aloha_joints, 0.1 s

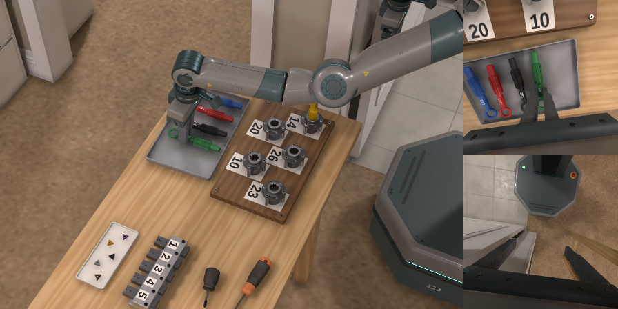R joints 38 15 -73 123 45 -114 90, 362 1 781, 0 0 -100, 0 100 0, 128. L joints 54 33 -19 41 35 -88 -13, 737 562 802, 9 0 -100, -1 100 0, 12. Torso joints 740. Camera 78 1678 2353, 26 -56 -78, -90 -43 0
[0.951, 0.574, -0.330, 0.711, 0.619, -1.544, -0.232, 0.10, 0.661, 0.257, -1.278, 2.143, 0.780, -1.984, 1.576, 1.00, 0.740]

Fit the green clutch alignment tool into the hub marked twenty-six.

[0.842, 0.639, -0.266, 0.984, 0.662, -1.604, -0.150, 0.00, 0.661, 0.256, -1.279, 2.144, 0.780, -1.985, 1.577, 1.00, 0.740]
